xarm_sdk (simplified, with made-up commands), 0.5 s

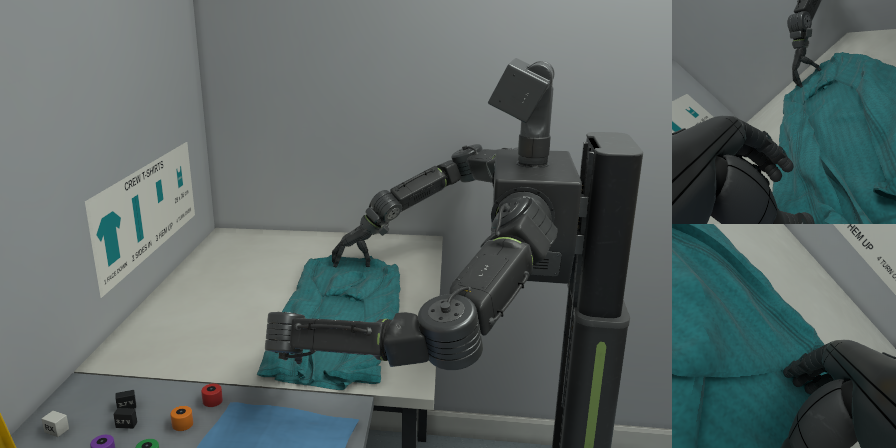R 518 -292 13, 2 0 -100, 98 18 2, 81, tips 13 -6 103, 18 88 105, 3 88 106, -11 89 103, -23 86 87. L 502 305 79, 9 -37 -93, -23 90 -38, 37, tips 13 -15 104, 18 -64 105, 3 -64 105, -11 -64 102, -23 -65 92. Base. Camera 143 1424 775, 22 -91 -34, -97 -23 -3
right.set_servo_cartesian([518.0, -292.2, 12.8, 178.8, 0.2, 100.3])
right.set_gripper_position(850)
right.move_thumb(13.1, -6.1, 103.3)
right.move_index(17.8, 87.9, 104.7)
right.move_middle(3.4, 88.0, 105.8)
right.move_ring(-10.7, 88.5, 102.6)
right.move_little(-23.2, 85.6, 87.0)
left.set_servo_cartesian([502.0, 304.5, 78.6, -157.9, -0.2, -165.9])
left.set_gripper_position(387)
left.move_thumb(12.6, -14.8, 104.5)
left.move_index(17.7, -64.0, 105.3)
left.move_middle(3.3, -64.3, 105.0)
left.move_ring(-10.5, -63.8, 102.5)
left.move_little(-23.0, -65.2, 92.2)
base.move(0.0, 0.0, 0.0)

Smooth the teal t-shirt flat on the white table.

right.set_servo_cartesian([517.9, -292.3, 11.4, 179.0, 0.2, 100.3])
right.set_gripper_position(842)
right.move_thumb(13.7, -4.8, 103.9)
right.move_index(17.7, 87.1, 104.6)
right.move_middle(3.3, 87.4, 105.5)
right.move_ring(-10.6, 88.5, 102.6)
right.move_little(-23.4, 87.0, 86.7)
left.set_servo_cartesian([506.9, 301.0, 81.6, -157.8, -0.1, -165.9])
left.set_gripper_position(385)
left.move_thumb(12.4, -14.3, 104.8)
left.move_index(17.9, -64.2, 105.4)
left.move_middle(3.3, -64.2, 105.0)
left.move_ring(-10.5, -63.9, 102.4)
left.move_little(-23.6, -65.8, 91.7)
